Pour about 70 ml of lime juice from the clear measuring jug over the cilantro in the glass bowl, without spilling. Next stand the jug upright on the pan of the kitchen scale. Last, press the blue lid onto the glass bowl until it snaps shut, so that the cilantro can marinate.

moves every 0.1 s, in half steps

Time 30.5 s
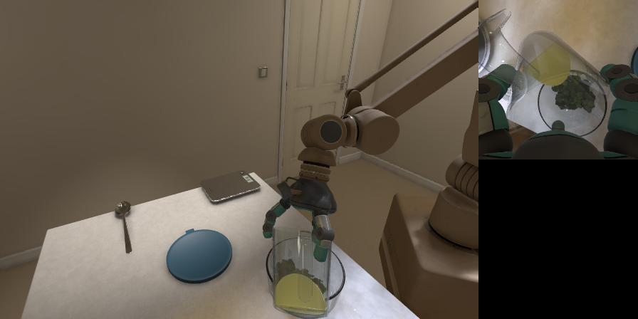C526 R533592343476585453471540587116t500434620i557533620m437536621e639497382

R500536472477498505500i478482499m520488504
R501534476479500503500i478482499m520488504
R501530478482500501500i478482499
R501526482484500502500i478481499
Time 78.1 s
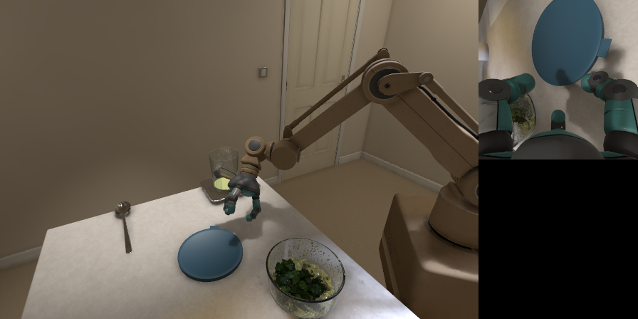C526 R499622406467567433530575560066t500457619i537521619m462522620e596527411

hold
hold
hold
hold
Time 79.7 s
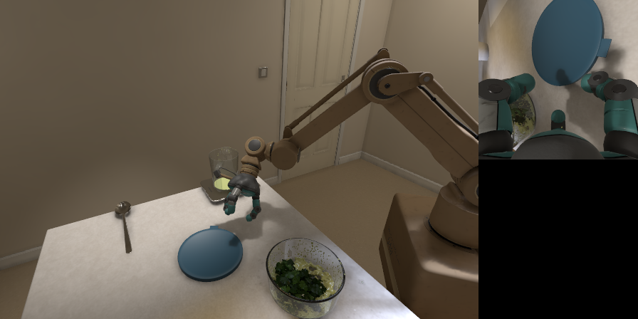C526 R499622406467567433530575560066t500457619i537521619m462522620e596527411

hold
hold
hold
hold
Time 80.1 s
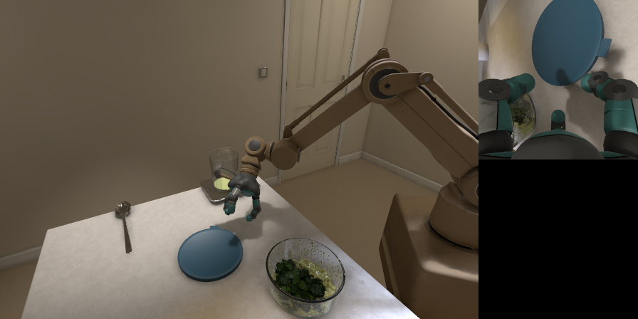C526 R499622406467567433530575560066t500457619i537521619m462522620e596527411

hold
hold
hold
hold
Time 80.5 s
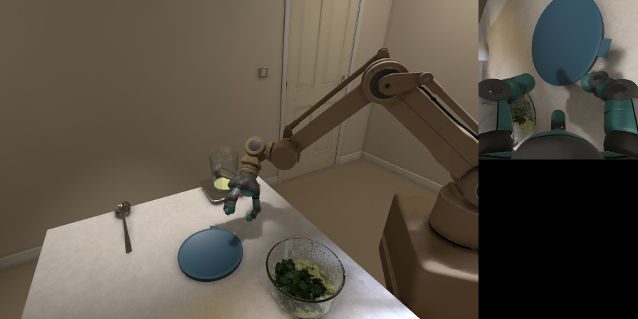C526 R499622406467567433530575560066t500457619i537521619m462522620e596527411

hold
hold
hold
hold
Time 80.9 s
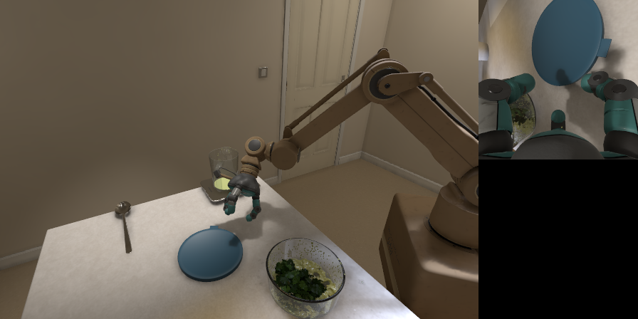C526 R499622406467567433530575560066t500457619i537521619m462522620e596527411

hold
hold
hold
hold
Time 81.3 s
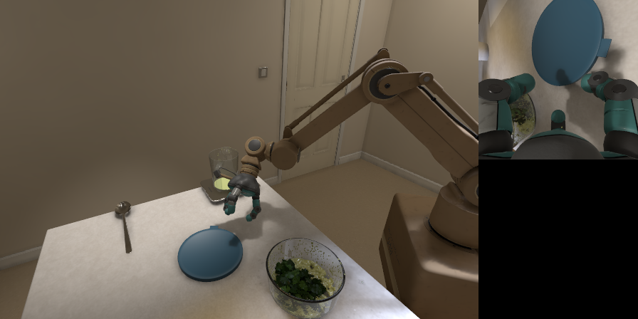C526 R499622406467567433530575560066t500457619i537521619m462522620e596527411

hold
hold
hold
hold
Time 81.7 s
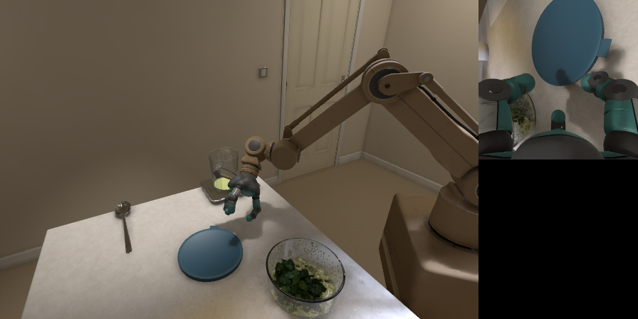C526 R499622406467567433530575560066t500457619i537521619m462522620e596527411

hold
hold
hold
hold
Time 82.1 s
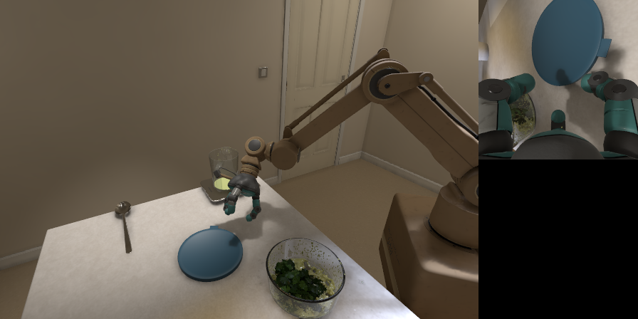C526 R499622406467567433530575560066t500457619i537521619m462522620e596527411

hold
hold
hold
hold
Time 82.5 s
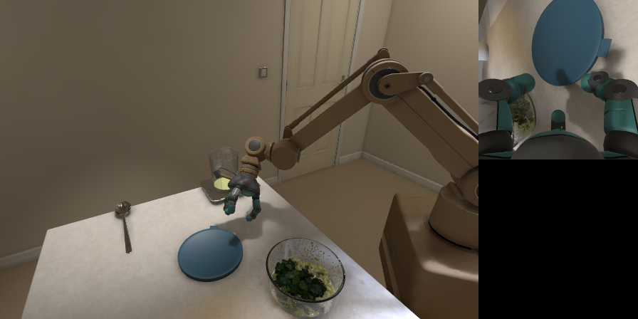C526 R499622406467567433530575560066t500457619i537521619m462522620e596527411

hold
hold
hold
hold
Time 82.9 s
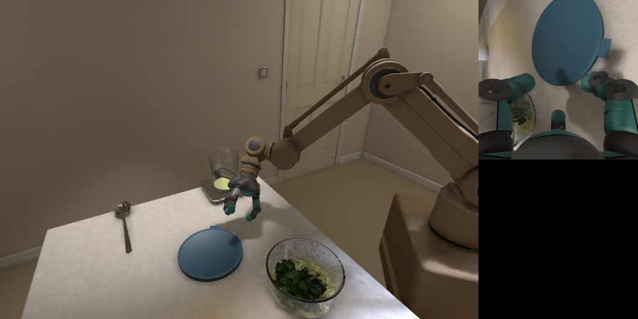C526 R499622406467567433530575560066t500457619i537521619m462522620e596527411

hold
hold
hold
hold
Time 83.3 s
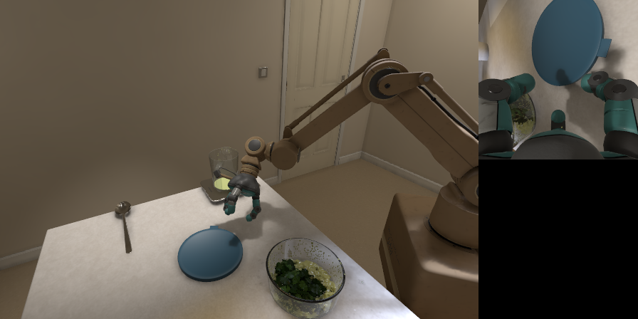C526 R499622406467567433530575560066t500457619i537521619m462522620e596527411

hold
hold
hold
R488500486t500498500i502501500m499501499
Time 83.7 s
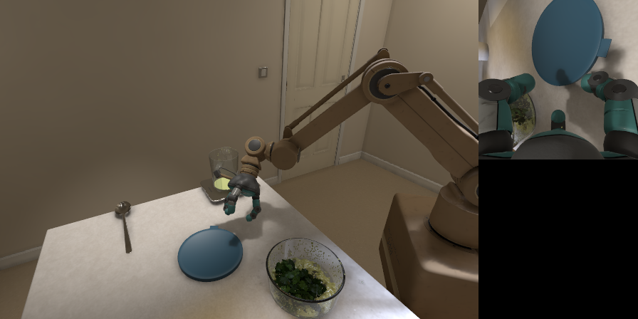C526 R499622406467567433530575560066t500457619i537521619m462522620e596527411

R476500472t500495500i505503500m495503499
R467502463500498500500t500491500i508505500m492504500
R465502461t500489500i510506500m490506500
R465502461498498502500t500488500i511506500m489506500
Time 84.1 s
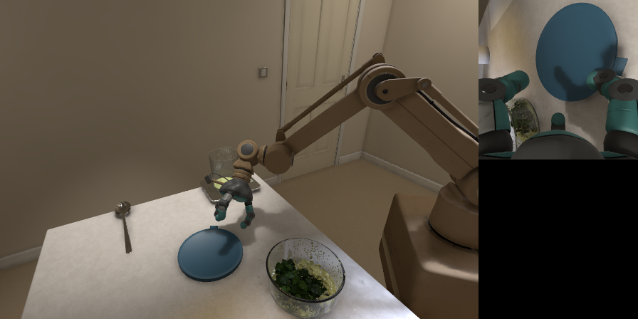C526 R492623398467567433529575560084t500447620i545526619m455526620e593529408

R465502461498498502500t500488500i511506500m489506500
R465502461498498502500t500488500i511506500m489506500
R466502459498498502500t500488500i511506500m489506500
R468500459t500491500i509505500m491505500
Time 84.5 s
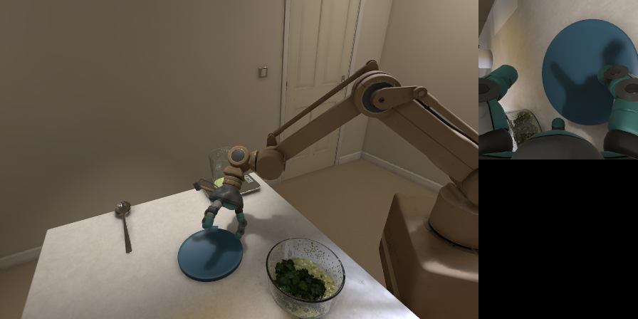C526 R484624390468565431528576559111t500433620i557533620m443533620e588533405

R467502461498498502500t500494500
R471506465
R474510472
R483514479
